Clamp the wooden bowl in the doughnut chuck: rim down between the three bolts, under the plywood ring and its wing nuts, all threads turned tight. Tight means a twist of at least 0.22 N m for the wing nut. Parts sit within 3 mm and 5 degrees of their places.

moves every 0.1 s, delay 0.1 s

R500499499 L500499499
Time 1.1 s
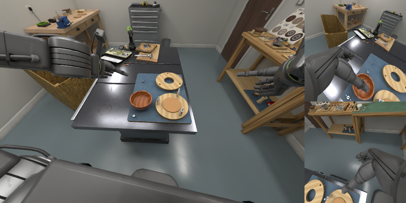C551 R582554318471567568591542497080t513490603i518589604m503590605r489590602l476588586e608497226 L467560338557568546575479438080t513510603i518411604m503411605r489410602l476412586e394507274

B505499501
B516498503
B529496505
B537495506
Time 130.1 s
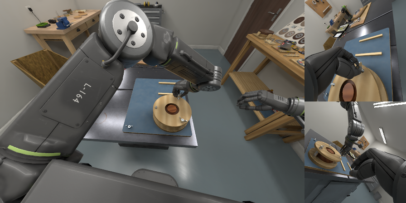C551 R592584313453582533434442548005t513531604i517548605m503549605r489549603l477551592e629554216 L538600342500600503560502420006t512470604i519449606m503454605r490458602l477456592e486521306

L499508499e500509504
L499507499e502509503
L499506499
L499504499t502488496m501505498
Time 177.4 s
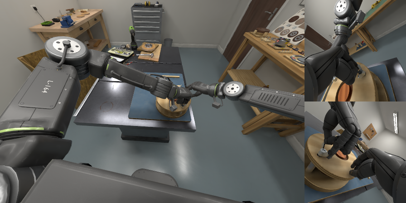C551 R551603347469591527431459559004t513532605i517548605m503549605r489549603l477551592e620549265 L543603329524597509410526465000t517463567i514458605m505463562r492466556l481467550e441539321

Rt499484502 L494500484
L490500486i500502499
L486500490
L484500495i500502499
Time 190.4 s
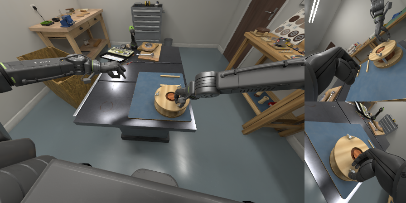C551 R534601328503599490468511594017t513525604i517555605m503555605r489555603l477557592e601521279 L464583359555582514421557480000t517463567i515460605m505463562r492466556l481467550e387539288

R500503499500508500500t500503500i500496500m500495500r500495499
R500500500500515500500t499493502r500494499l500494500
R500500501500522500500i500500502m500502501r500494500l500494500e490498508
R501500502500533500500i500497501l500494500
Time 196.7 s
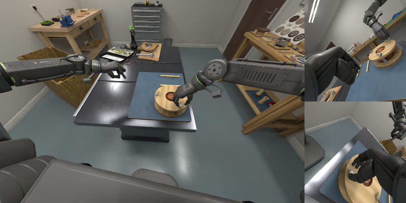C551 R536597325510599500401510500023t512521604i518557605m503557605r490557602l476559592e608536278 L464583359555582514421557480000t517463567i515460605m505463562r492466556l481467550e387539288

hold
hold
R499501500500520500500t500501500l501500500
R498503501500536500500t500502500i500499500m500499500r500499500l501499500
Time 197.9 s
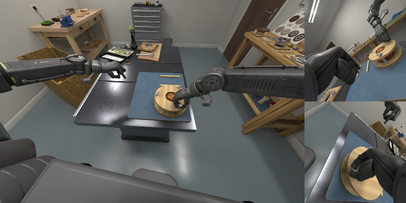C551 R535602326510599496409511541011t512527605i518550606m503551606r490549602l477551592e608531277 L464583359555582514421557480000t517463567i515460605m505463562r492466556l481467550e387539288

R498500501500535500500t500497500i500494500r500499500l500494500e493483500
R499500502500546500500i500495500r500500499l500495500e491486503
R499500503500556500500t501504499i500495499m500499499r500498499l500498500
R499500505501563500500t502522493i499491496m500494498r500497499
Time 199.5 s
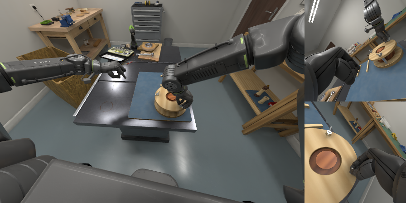C551 R537603331490599498599510513000t514533603i518543605m503549605r490545601l476543592e567513291 L465583358555582514421557480000t517463567i515460605m505463562r492466556l481467550e387539287

R503499497500529500500r500497499e485501503
R502499497500524501500e488501502
R501499497500516501500
hold
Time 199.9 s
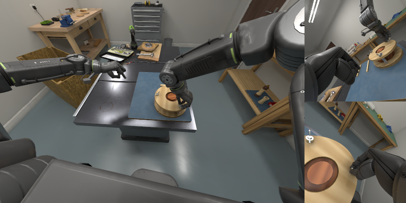C551 R538603330490600502598510483000t514533603i518543605m503549605r489544600l476542592e562512291 L465583359555582514421557480000t517463567i515460605m505463562r492466556l481467550e387539287

R500499498
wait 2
Rt501520491i498486494m501493497r500499500
Rt500501500i500499500m500499500r500499500
Rt500499500i500501500m500501500r500501500l500501500
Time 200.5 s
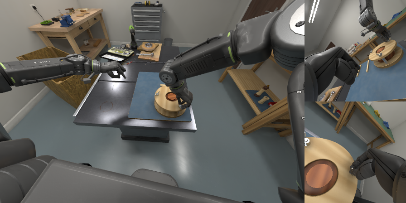C551 R538602330490600502598510480001t514533603i519543606m503549605r489544601l476542592e562512292 L464583359555582514421557480000t517463567i515460605m505463562r492466556l481467550e387539288

Rt500499499i499501499m500502499r500502500l500502500
Rt500499499i500502499m500502499r500503500l500503500
Rt500498500i500502500m500502500r500503500l500504500
Rt499495501i500508500m500504500r500506500l500507500
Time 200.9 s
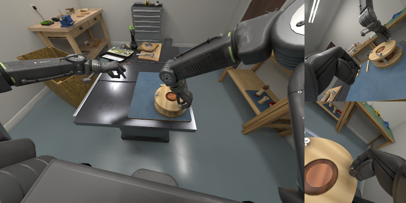C551 R538602331490599502598510480005t515531603i518546605m503551605r489546601l477544592e562512292 L464583359555582514421557480000t517463567i515460605m505463562r492466556l481467550e387539288

Ri499508500r500506501l500509500
Rt499497501i499505500m501501500r500505501
Rl500506500
Rt499499500
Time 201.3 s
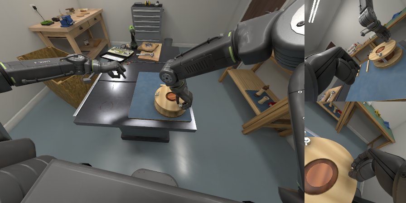C551 R538602331490599502598510481015t514526604i518553605m503555605r489553602l476553592e562512292 L465583359555582514421557480000t517463567i515460605m505463562r492466556l481467550e387539288

Rm500499500
hold
Rr500501500
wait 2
R500492499500495500500
R500485499500488500500i500501500
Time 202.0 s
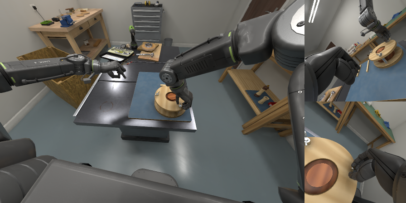C551 R538602331490599502598510481015t513525604i518553605m503553605r489554602l476556592e562512292 L465583359555582514421557480000t517463567i515460605m505463562r492466556l481467550e387539288

R500478499500476500500
R499477498500466500500t500499500i500501500m500501500r500501500l500501500
R500484497500453500500e515481484
R500492496500443500500t500498500i500501500m500502500r500502500l500501500e524486484
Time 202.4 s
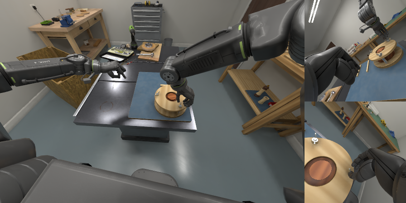C551 R537596331490599498599510509016t513525604i518554605m503554605r489555602l476557592e566506287 L465583359555582514421557480000t517463567i515460605m505463562r492466556l481467550e387539288

R500498495500435500500e539496486
R499500495500431501500t500498500i500502500m500502500r500502500l500502500e550505487
R499501495500430501500e562518488
R499501495500430501500i500502500e567528486
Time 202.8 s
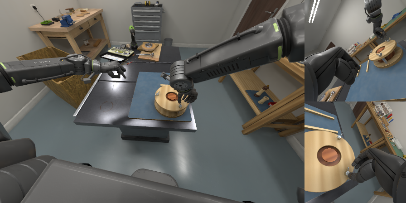C551 R537595329493599491567511573020t513523604i518556605m503556605r489557602l476558592e580506283 L465583359555582514421557480000t517463567i515460605m505463562r492466556l481467550e388539288

R500502494501430501500i500501500m500501500e565532483
R500502494501430501500e560535480
R500502494501429501500e549530480
R500502494501429501500e541534483
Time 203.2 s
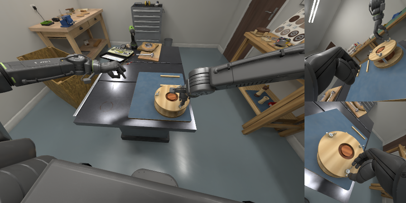C551 R536596328501599489493511599022t513522604i518557605m503557605r489557602l476559592e600517277 L464583359555582514421557480000t517463567i515460605m505463562r492466556l481467550e387539288

R501501495500431501500e532534488
R501501496500433501500
R501501496500438502500
R500501496500443502500
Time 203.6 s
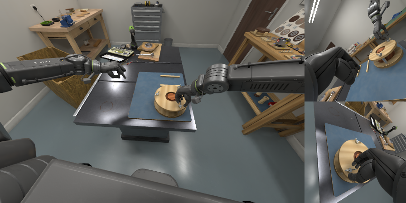C551 R537596326510599493425512565022t513522604i518557605m503557605r489557602l476559592e609527274 L464583359555582514421557480000t517463567i515460605m505463562r492466556l481467550e387539288

R500501496500451502500
R499500496500459501500e497521511
R500500496500468501500
R500500497500476501500
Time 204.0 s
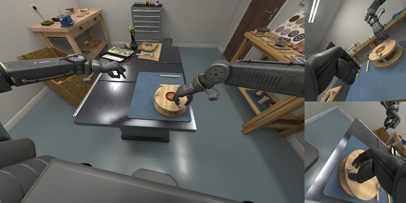C551 R537597325511599498402511516022t513522604i518557605m503557605r489557602l476559592e609536277 L464583359555582514421557480000t517463567i515460605m505463562r492466556l481467550e387539288

hold
R500500499500493500500
hold
hold
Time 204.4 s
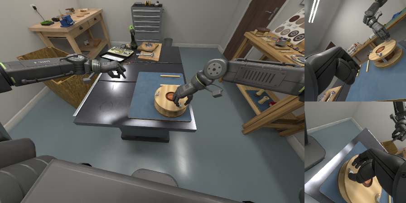C551 R536597325510599500401510499022t513522604i518557605m503557605r489557602l476559592e608537278 L464583359555582514421557480000t517463567i515460605m505463562r492466556l481467550e387539288

hold
R499501499500523500500r500499500l501499500
R497503500500542500500t500504500i500497500m500499500e503479490
R497508499501541500500t500501500i500498500m500498500
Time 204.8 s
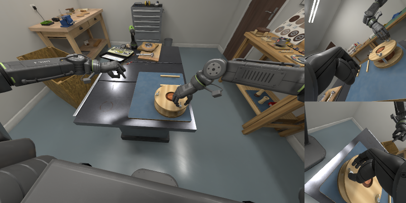C551 R536597325511599499401511511022t513522604i518557605m503557605r489557602l477558592e609535277 L464583359555582514421557480000t517463567i515460605m505463562r492466556l481467550e387539288

R498512499501524501500t500506499i500496499r500498500l500498500
R499513499t500500501i500499500
R500511499500503501500t500506499i500496499m500499500r500494500l500494500
R500507499500504500500t500499500i500499500m500498500r500499500l500498500
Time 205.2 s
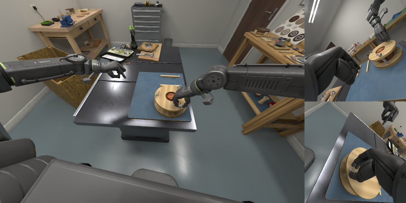C551 R535601326510599496408510538016t513526604i518554605m503555605r489555602l477556592e609533276 L464582359555582514421557480000t517463567i515460605m505463562r492466556l481467550e387539288

R500503499500508500500t500503500i500496500m500495500r500496500l500494500
R499501499500515500500r500496500l500494500
R499499500500523500500i500496500m500495500
R499500501500534500500t500503500i500496500m500501500r500495500l500494500
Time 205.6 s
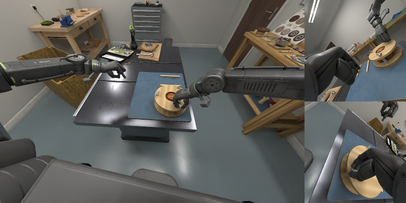C551 R535602326509599495413511549009t513528604i518550605m503552605r489550602l477549592e608531276 L464583359555582514421557480000t517463567i515460605m505463562r492466556l481467550e387539288

R498500502500545500500t500499500i500496500r501500500
R498500503500555500500i500496500m500500499e482482510
R499500504501562500500i500496500
R500499505501566500500t501510497i500497498m500497499r500498499l500501500
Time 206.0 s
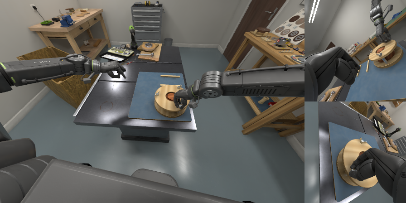C551 R534603326506599490448512585009t512527604i518545605m503553605r490552603l477544592e603525279 L464583359555582514421557480000t517463567i515460605m505463562r492466556l481467550e387539288

R501499506501567500500t503526489i499489494m500493497r500495498e469496524
R502499506501567500500t506538478i499483490m501488495r500494498e464496525
R503499505501567500500t506537475i498481488m501486493r500494498e452484524
R504499504501567499500t505536476i499479488e440470519
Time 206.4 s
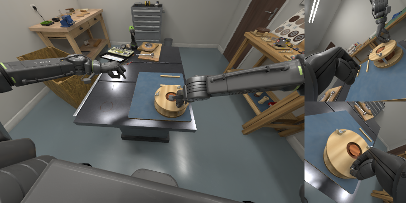C551 R534603329498599488521512597001t513534603i517543604m504551605r490548601l477545592e592523286 L464583359555582514421557480000t517463567i515460605m505463562r492466556l481467550e387539288

R506499503501567499500i499478487m500487494r500496499e438469515
R506499502501564499500i498478487l500499500e445479512
R507499500501560499500e455488510
R506499499500553500500e462492507
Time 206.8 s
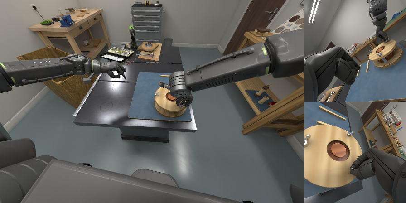C551 R536603330491599493582511557000t513534603i517543604m504551605r489547601l476545592e575514290 L465583359555582514421557480000t517463567i515460605m505463562r492466556l481467550e388539288

R506499498500547500500e468494505
R505499498500540500500e474497504
R504499497500534500500e477497502
R503499497500529500500e483499502
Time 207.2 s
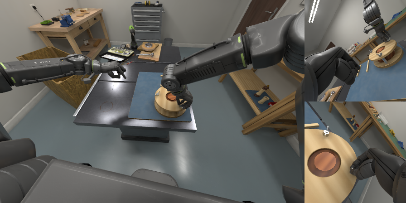C551 R537603330490599499599511507000t514534603i518543604m504550604r489546601l476544592e565512291 L465583359555582514421557480000t517463567i515460605m505463562r492466556l481467550e388539288

R503499497500524500500
R502499497500516500500
hold
R501499498
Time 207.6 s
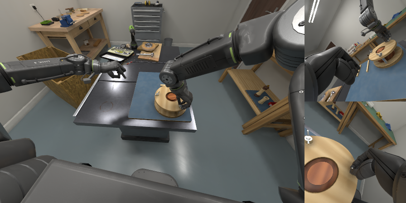C551 R538603330490599502598510481000t514534603i518543604m504550604r489546601l476544592e562512292 L465583359555582514421557480000t517463567i515460605m505463562r492466556l481467550e387539287

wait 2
Rt502528484i498482490m500491495
Rt500510496i499494497m500497499r500499500
Rt500499500i500501500m500501500r500501500l500501500
Rt500499500i500501500r500502500l500502500
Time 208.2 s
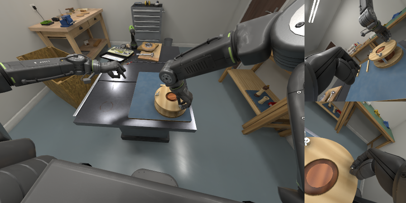C551 R538603330490599502597510480002t514532603i517544604m503551605r489546601l476545592e562512292 L465583359555582514421557480000t517463567i515460605m505463562r492466556l481467550e387539288

Rt500499500i500502500m500502500r500502500l500503500
Rt500499500i500502500m500502500r500503500l500503500
Rt500497500i500504500m500504500r500504500l500504500
Ri500503500m500502500
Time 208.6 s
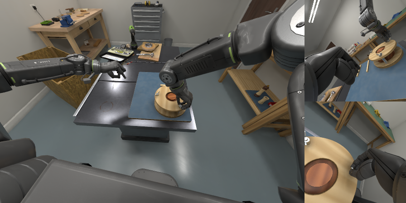C551 R538603330490599502597510480007t514530604i518547604m503554605r489549601l476548592e562513292 L465583359555582514421557480000t517463567i515460605m505463562r492466556l481467550e387539288

Rt499496500i500504500r500503500l500505500
Ri500504500m500498500r500503501l500506500
Rt499497501i500503501
Ri500502501m500499501
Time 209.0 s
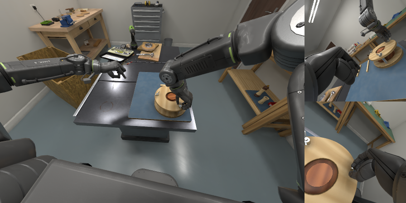C551 R538603330490599502597510480014t513526604i518552605m503553605r489553602l476555592e562513292 L465583359555582514421557480000t517463567i515460605m505463562r492466556l481467550e387539288

hold
Ri500501500
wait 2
R500492499500494500500
R500484499500487500500m500501499r500501500
R499478498500475500500
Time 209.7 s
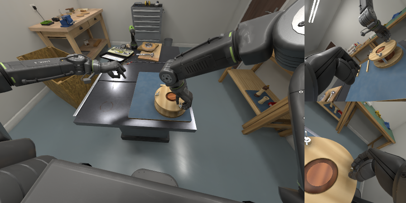C551 R537602331490599501598510483016t513525605i518554605m503553606r489554602l476556592e563512292 L465583359555582514421557480000t517463567i515460605m505463562r492466556l481467550e387539288

R500477497500464500500t500499500i500501500r500501500l500501500
R500484497500451500500m500501500r500501500e517481483
R500492497500440500500t500498500i500502500m500502500r500502500l501502500e526486484
R500498496500433500500e540497486
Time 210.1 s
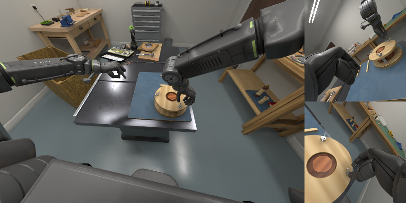C551 R537595330491599496593510535018t513524605i518555605m503555605r489555602l477557592e568505286 L465583359555582514421557480000t517463567i515460605m505463562r492466556l481467550e388539288

R500501495500430501500t500498500i500502500m500502500r500502500l500502500e551506486
R499502494500428501500e566523487
R500502494500428501500e569531485
R500501494501428501500l500501500e568537482
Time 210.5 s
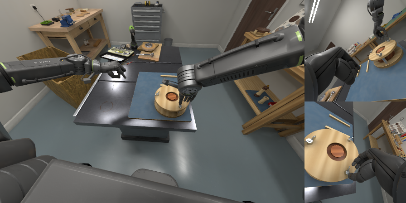C551 R537596329495599490547511587022t513522605i518556605m503557605r489557602l477558592e581507283 L465583359555582514421557480000t517463567i515460605m505463562r492466556l481467550e388539288

R501501495501428501500e558535479
R501502494501427501500
R501502494500427501500
R500501495501428501500e529533490
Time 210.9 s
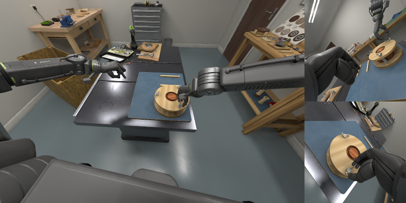C551 R537596327506599489457512589022t513522605i518557605m503557605r489557602l477559592e604519275 L464583359555582514421557480000t517463567i515460605m505463562r492466556l481467550e387539288

R500501496501431501500e523542498
R500501497500435502500e515543505
R501501496499441502500
R500500495499449502500
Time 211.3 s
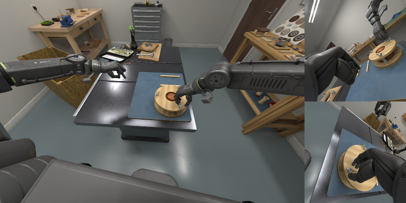C551 R537597326511599496411512543022t513522605i518557605m503557605r489557602l477559592e609529274 L464583359555582514421557480000t517463567i515460605m505463562r492466556l481467550e387539288

R499500495500457502500
R499500496500466501500
R500501497500475501500
R501500498500485500500
